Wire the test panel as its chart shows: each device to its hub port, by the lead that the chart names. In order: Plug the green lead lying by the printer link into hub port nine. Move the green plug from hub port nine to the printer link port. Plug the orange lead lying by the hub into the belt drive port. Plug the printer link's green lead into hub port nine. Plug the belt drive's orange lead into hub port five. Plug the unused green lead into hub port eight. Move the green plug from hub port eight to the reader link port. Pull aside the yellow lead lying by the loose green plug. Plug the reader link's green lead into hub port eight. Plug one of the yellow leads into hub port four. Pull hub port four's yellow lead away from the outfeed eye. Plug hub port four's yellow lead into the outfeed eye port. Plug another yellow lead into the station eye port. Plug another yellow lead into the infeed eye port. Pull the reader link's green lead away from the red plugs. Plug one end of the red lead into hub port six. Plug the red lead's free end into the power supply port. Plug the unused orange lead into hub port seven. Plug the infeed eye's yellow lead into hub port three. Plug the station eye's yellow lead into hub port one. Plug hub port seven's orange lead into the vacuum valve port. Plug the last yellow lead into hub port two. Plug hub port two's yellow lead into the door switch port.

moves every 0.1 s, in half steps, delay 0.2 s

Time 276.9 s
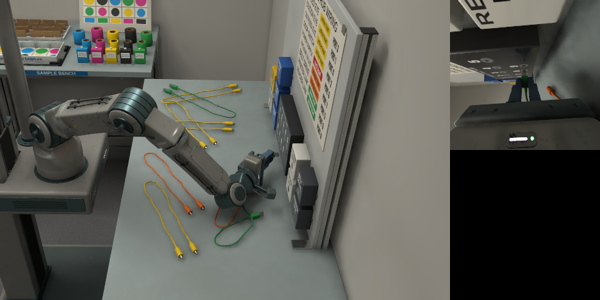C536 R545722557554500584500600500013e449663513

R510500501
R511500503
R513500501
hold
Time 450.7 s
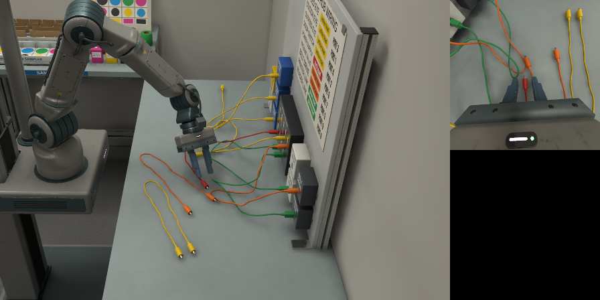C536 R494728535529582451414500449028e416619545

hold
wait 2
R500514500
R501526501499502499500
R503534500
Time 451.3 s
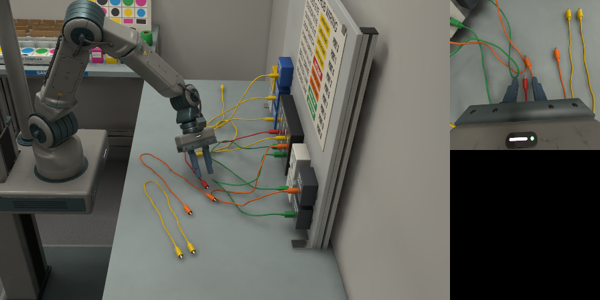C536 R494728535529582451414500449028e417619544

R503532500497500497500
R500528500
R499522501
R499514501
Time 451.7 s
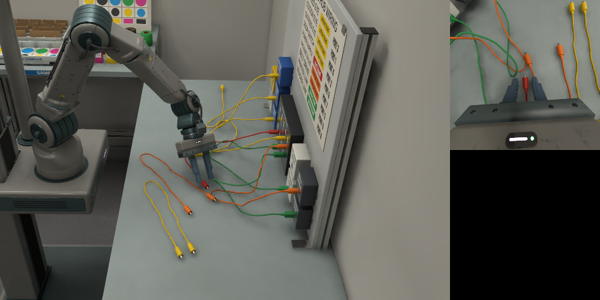C536 R494734535530581450414500449028e422622543

R500506500500500500472
hold
hold
hold
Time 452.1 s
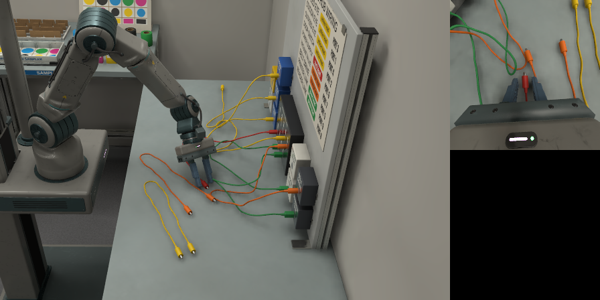C536 R494737536530581449414500449027e424623543

hold
R500492500
R500478500
R500456500500498500500
R500436500500496500500
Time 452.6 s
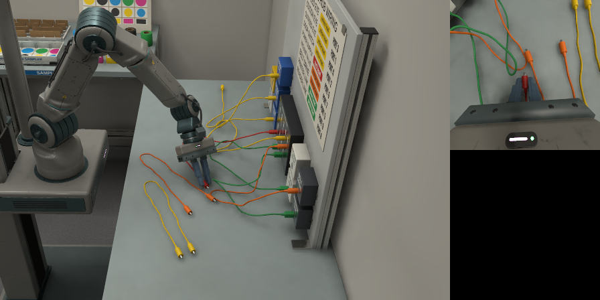C536 R495736536530581449414500449013e424623543

R502412504501494501500
R503394511501492501500
R508386527503486503500
R512390545506482506500
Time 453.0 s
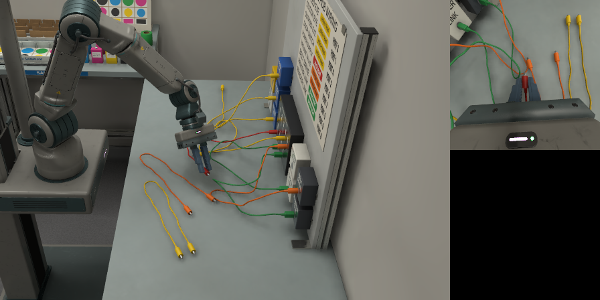C536 R495722536532581451416500446013e414618546

R520408572509474508500
R529432597513470510500e486498509
R535468617513466512500e520508491
R538496625513466512500e549516480
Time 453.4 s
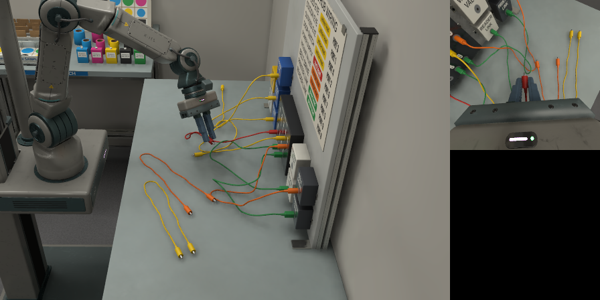C536 R497701547535584459425500434013e401613553

R538514631510464512500e567520481
R537516632507464510500e575526488
R537518632506464506500e578530500
R537520632503466503500e577534510
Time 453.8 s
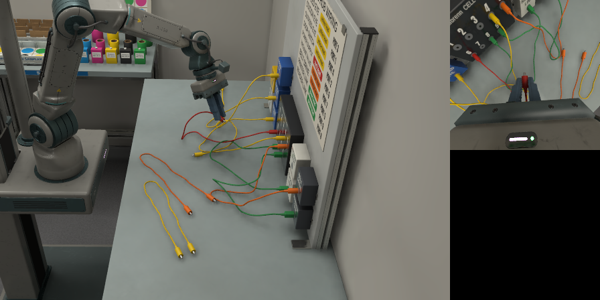C536 R505700573535590475443499418013e409616551

R537520632500466497500e575534522
R537520632498466493500e569536532
R537520632498466487500e562536542
R537520629498466484500e556536548
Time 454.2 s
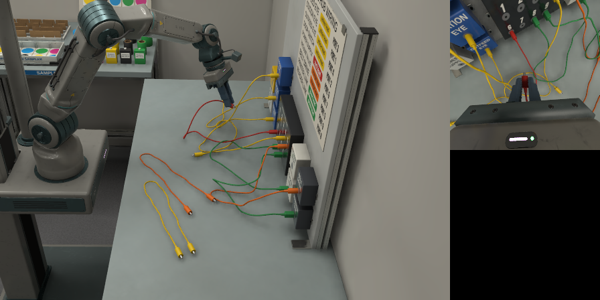C536 R512704600539591485464500407013e425622553

R541526622497466483500e555538552
R548534612497468483500e555544552
R555548593500472486500e555552547
R560556574501476487500e555556538
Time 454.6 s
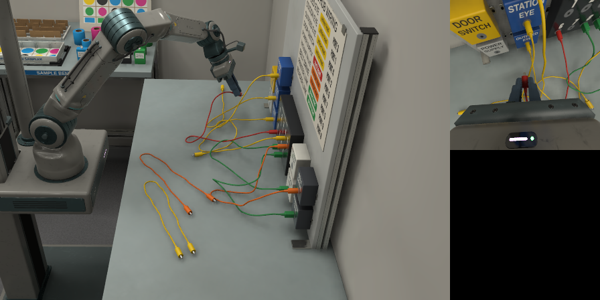C536 R520708626550586493487500401013e437630562

R558560547500484492500
R554560527500490494500
R544550512501492496500
R534540502
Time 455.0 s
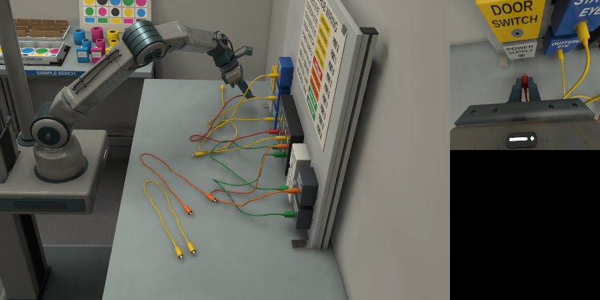C536 R531720640556583501502500400013e448641571

R523524497
R513516498
R507506498500500500500
hold
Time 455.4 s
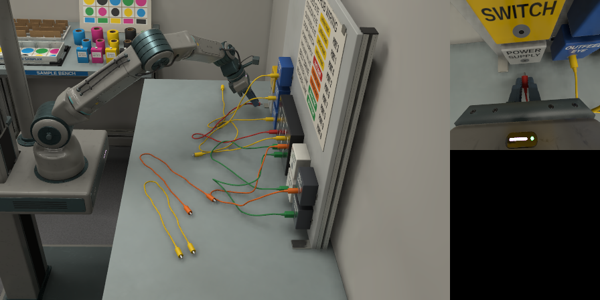C536 R537727641557582503505500400013e454648574

R501500499
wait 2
R510496498501498499500
R517492497
R522490494500498497500
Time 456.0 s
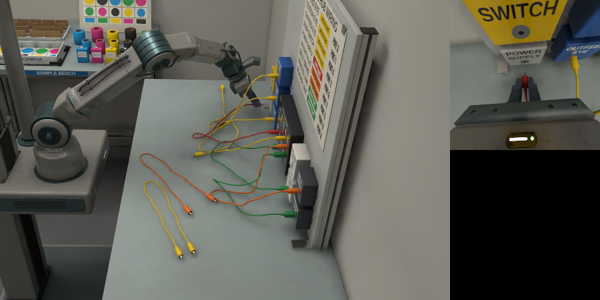C536 R538728641557582503505500400013e454649574

R520494497
R517496500
R511500500
R510498498
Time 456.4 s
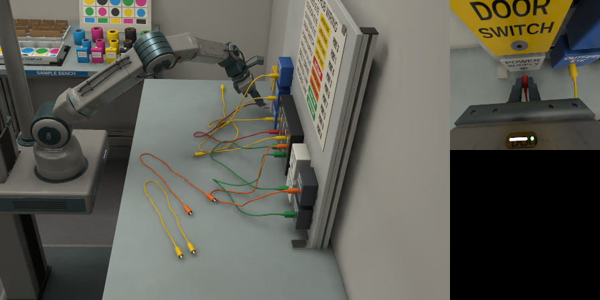C536 R542726640559581504506500400013e455650573

R510500501
R514500500
R514500500
hold
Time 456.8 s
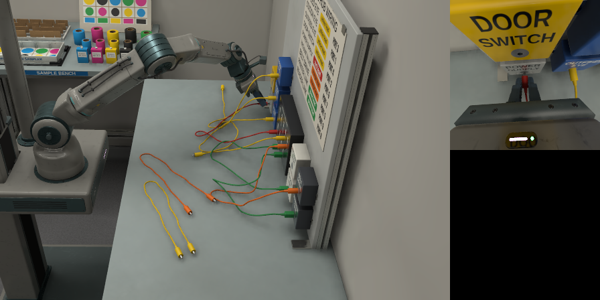C536 R544726640558581504506500400013e456651574

hold
hold
R516502501
R523504502
R523504502
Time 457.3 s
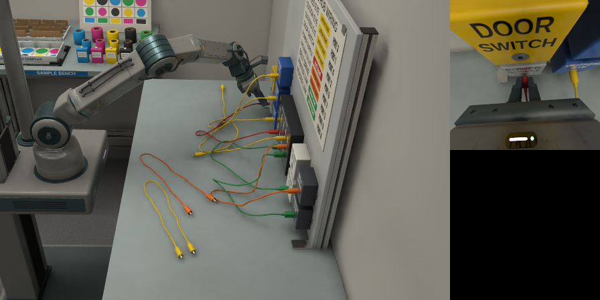C536 R544726640558582504506500400013e457652574

R520504502
hold
hold
R507502501e501500493
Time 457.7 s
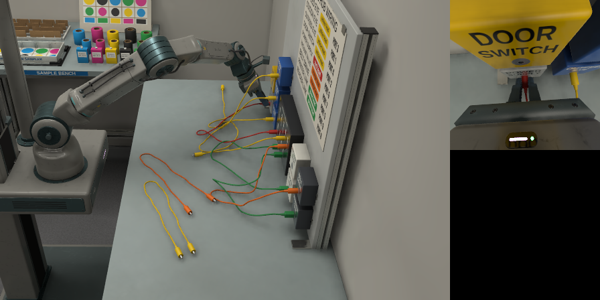C536 R546726641557582503506500400013e458654575

R497500500
hold
hold
R497500500
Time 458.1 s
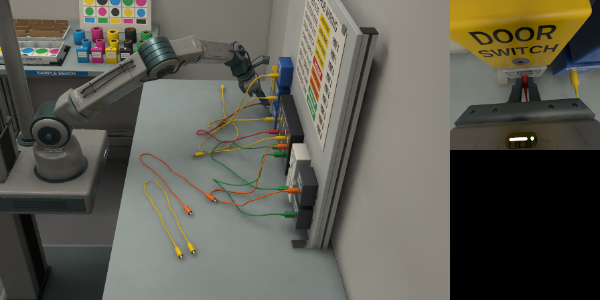C536 R546726641558581504506500400013e457653574

hold
R497500500500500500512
hold
hold
hold
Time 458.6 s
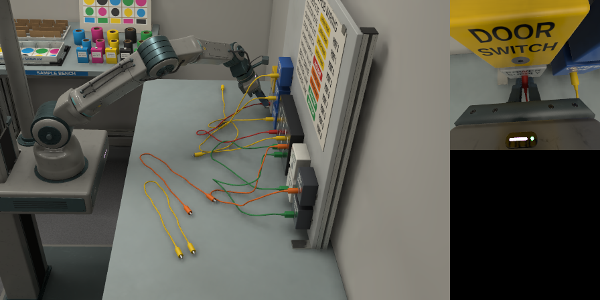C536 R546726641559581504506500400018e457653574

R499498501
R493492499
R486482498
R469464495
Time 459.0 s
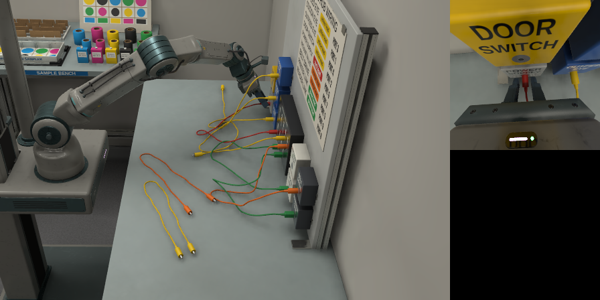C536 R545726641559581504506500400025e457653574

R453450488500502500500
R440436467500510500500
R439432439500518500500
R445438407501528501500e437432453
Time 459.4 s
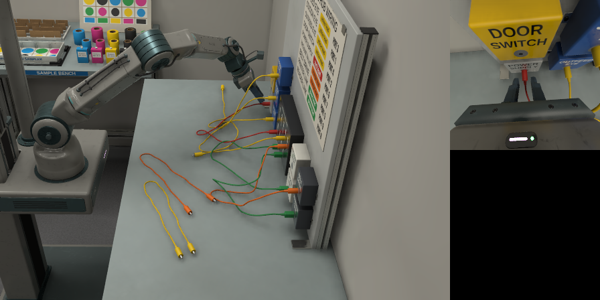C536 R539720640559581504506500400025e453646572

R455450382500534503503e437440451
R462464369500536503500e435446452
R461472367499534501500e433450458
R461478364499532501500e431456462
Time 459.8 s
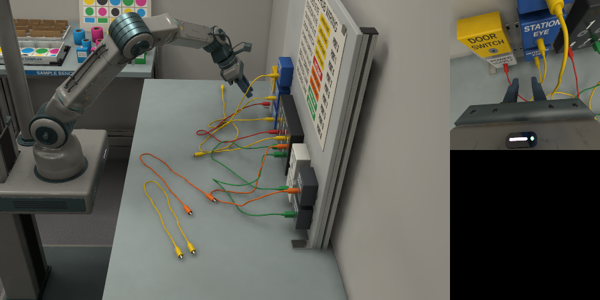C536 R528708623559581494489501401028e440632563

R461484364499532501500e430460466
R460490362500530503500
R460494362500528503500
R461496361500526503500
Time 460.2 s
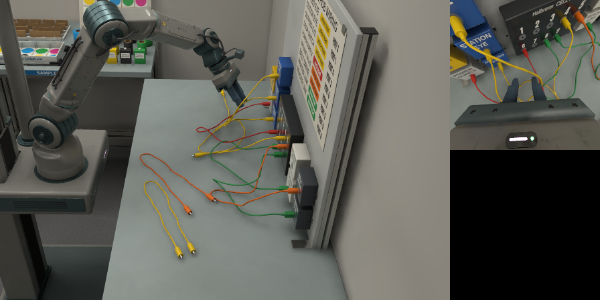C536 R521703596555581481467500406027e425623555

R460498365500526500500
R460504365500524500500
R460510365499522501500e454486487
R461516367500520503500e466490484
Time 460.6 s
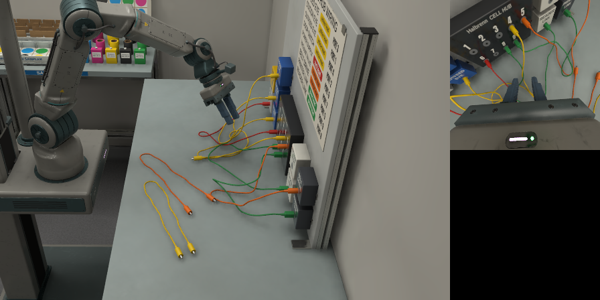C536 R513702568550582471450501414028e411617552

R463526368501518501500e473494485
R463540376500514500500e487498482
R466556390499512501503e502506474
R475572419499510501500e523512470
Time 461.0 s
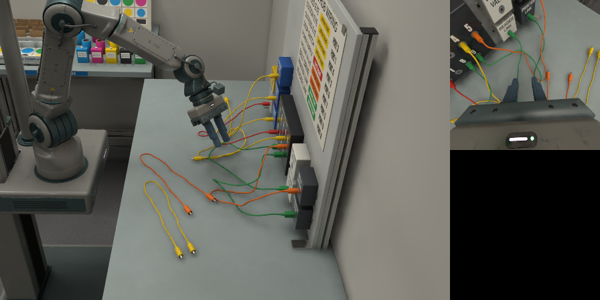C536 R505705540545582465438501422028e404614549

R485578447500510500500e537516469
R494572475e540516475
R498558490499504499500e536516482
R499538499499504499500
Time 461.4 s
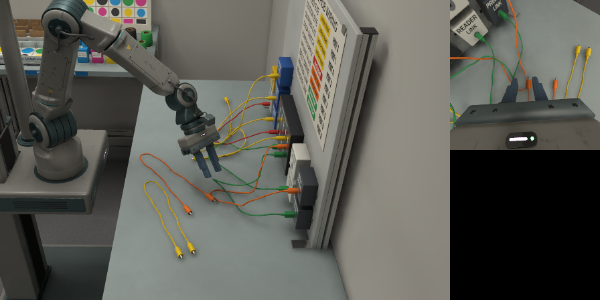C536 R500719522542582461432500427031e407616544

R499522501
hold
R500504500
hold
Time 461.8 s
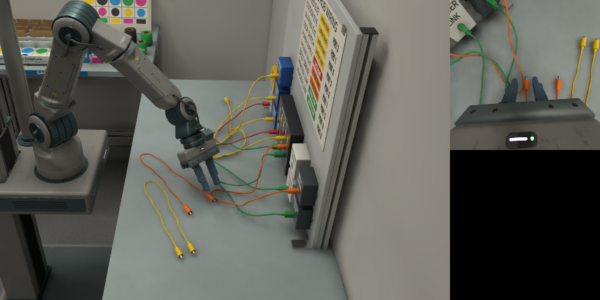C536 R500728521541582460430500429031e413619541

hold
hold
R492500506500502500497
R483504512499502501492
R475512520499504501500
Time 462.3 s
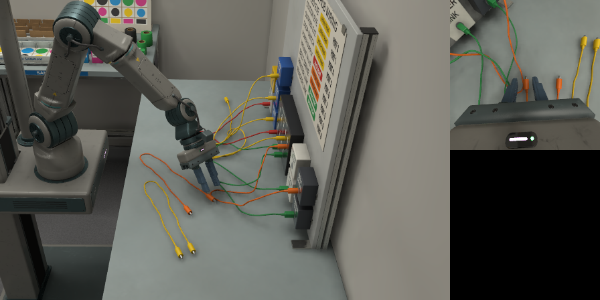C536 R500728521541582460430500429031e413619541

R472524523500504500500
R482538516
R496544502
R514532486
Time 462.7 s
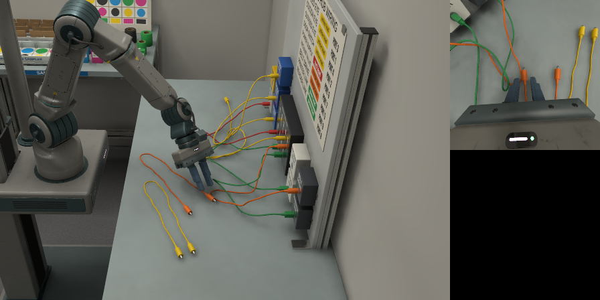C536 R495732525540582459428500430023e413618543

R521514478
R519502480
R511502486
R505500491
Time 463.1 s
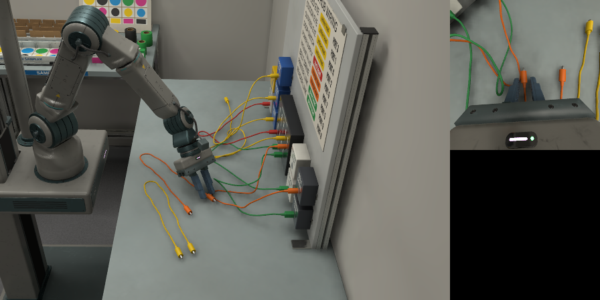C536 R497737522540582459428500431023e418621540

R504500496
hold
hold
hold
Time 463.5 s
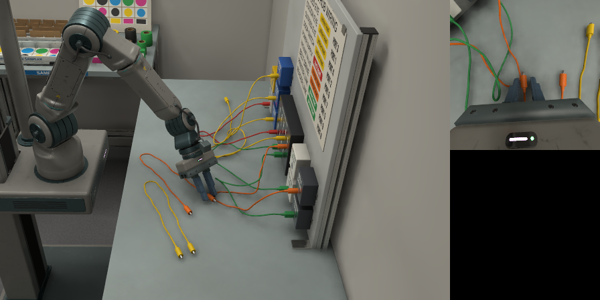C536 R499737521540582459428500431023e419622539

R501502499500502500500
R504502496500502500477
hold
hold
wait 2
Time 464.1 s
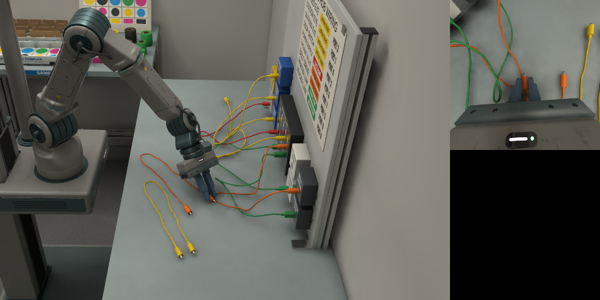C536 R499737521540582458428500431013e419622539

R500492500
R500480500
R500456500500498500500
R501436501500496500500
R504412507500492500500
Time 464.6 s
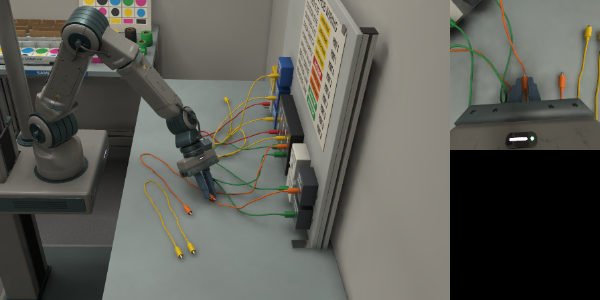C536 R499734521539582458428500431013e418622539

R510398521500486500500
R521398545501476501500
R534414571501468501500
R548446595500460500500e489496506
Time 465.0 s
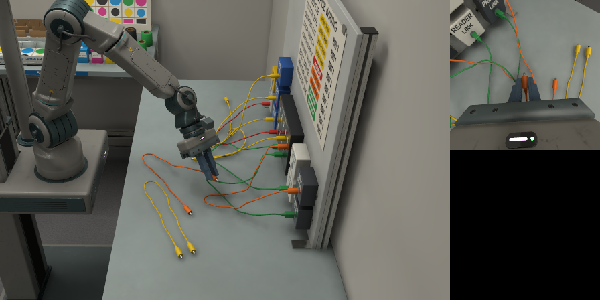C536 R501716523543582461433500426013e407616545

R555476613500454500500
R558502619500452500500
R559514623500452500500
R561524619500454500500
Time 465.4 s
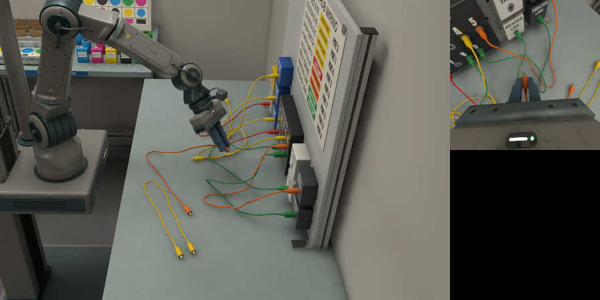C536 R510706543551582475457500410013e404615547

R562528612501458499500
R567534597503462500500e581540475
R568540582501468499500e587550475
R569546558500476500500e584552481
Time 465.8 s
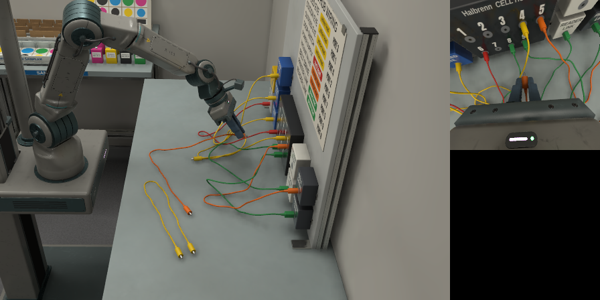C536 R522711567557582492486500401013e416619544

R565546537500482500500
R554538519500490500500
R541532506501494499500
R527520501
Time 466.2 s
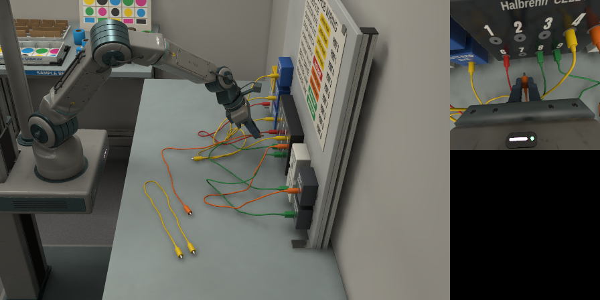C536 R536720579556582501503500400013e433630540

R516512498
R507504498
R503502500
hold
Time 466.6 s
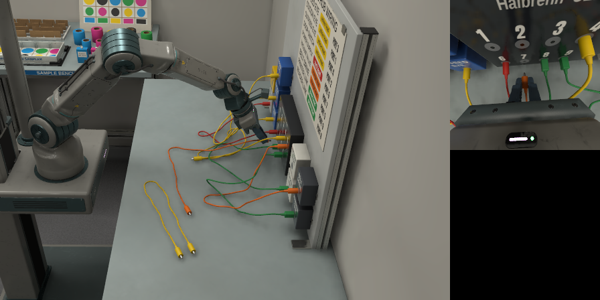C536 R541724579557582503505500400013e439635540

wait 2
R507494498
R515488495
R521488495500502503500
R520492497
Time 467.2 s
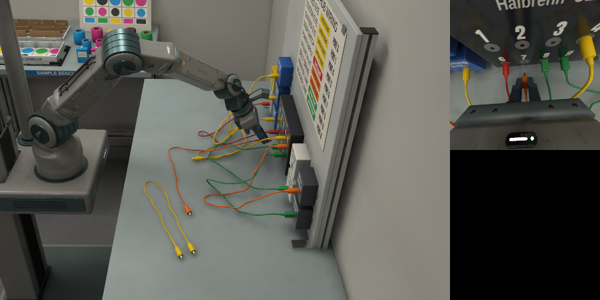C536 R541724579557582503505500400013e440635540

R516496501
R511498500
R510500501
R511500500
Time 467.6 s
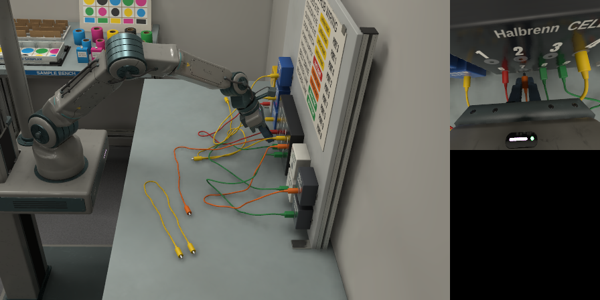C536 R545722578556583502504500400013e442637539

R511500500
R513500498
R511500500
hold
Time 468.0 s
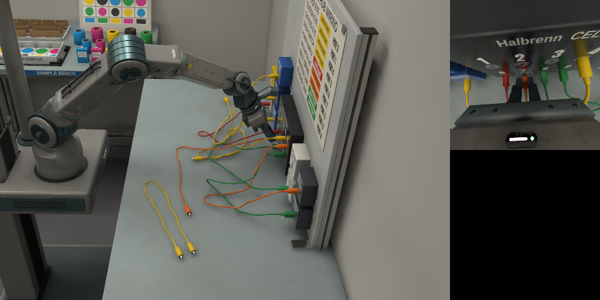C536 R547722579556583502504500400013e443639539

R507500498500500497500
hold
hold
R514502500
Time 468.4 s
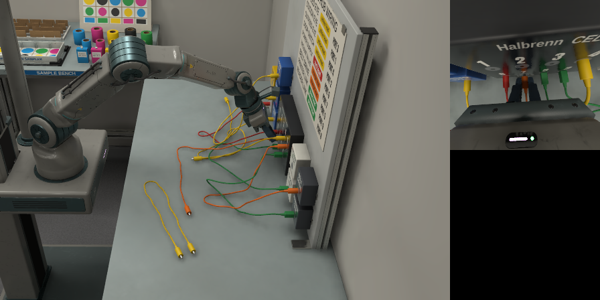C536 R548722579556583502504500400013e444639539

R520504500
R523504499
R520504500
hold
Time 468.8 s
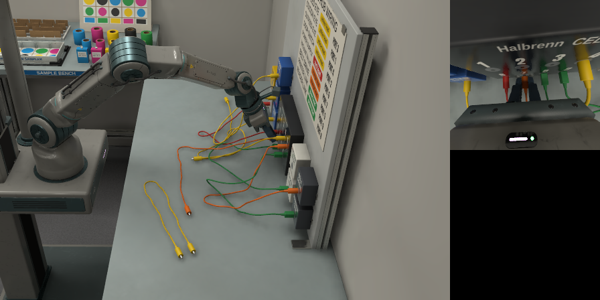C536 R548722579556583502504500400013e445640539

hold
R504502498
R496500499
hold
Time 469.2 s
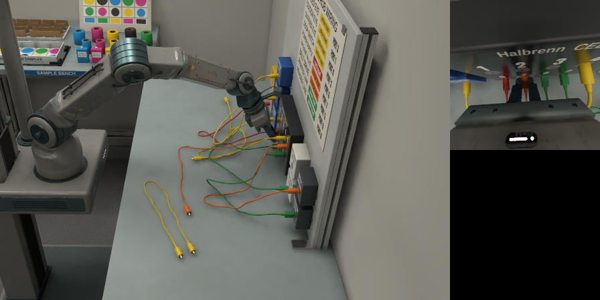C536 R549722579555583502504500400013e445640539

R496500499
hold
hold
R496498499499500501512
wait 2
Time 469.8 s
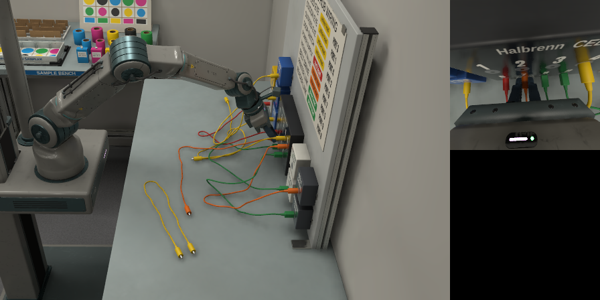C536 R549722579557582502504500400013e444639540

hold
R497496500
R490488499
R476474499e477482492
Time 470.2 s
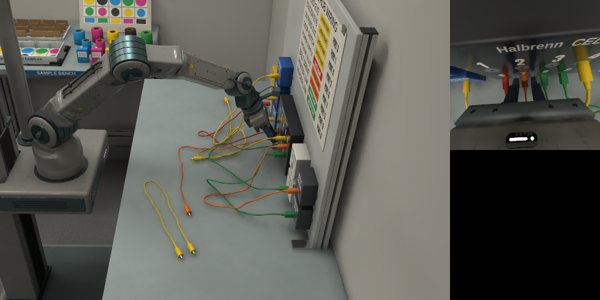C536 R548722578556583502504500400025e444639540

R462456499
R452436510
R451418525
R459408549
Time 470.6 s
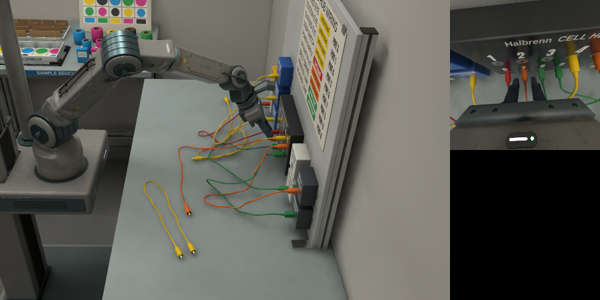C536 R543715578556583502504500400025e439635539

R473404569e469474526
R485402582501498499503e487484531
R491404585e497490535
R491404585e502494541
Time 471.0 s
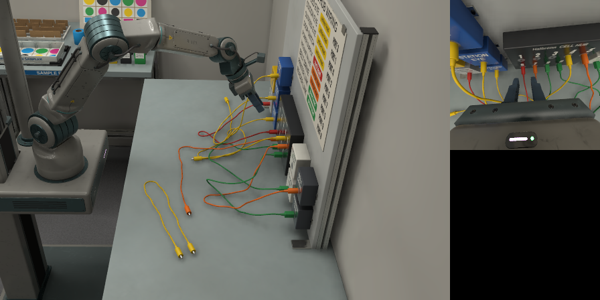C536 R535697589557582502504500400025e430627543

R492406586e510500545
R506430580e524510545
R528468566499500499500e543524541
R543506541
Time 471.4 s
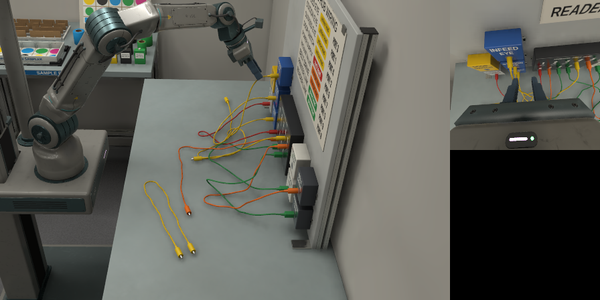C536 R533677607557582503505500400028e430626550

R546526519
R536530506
R528528499
R520520500
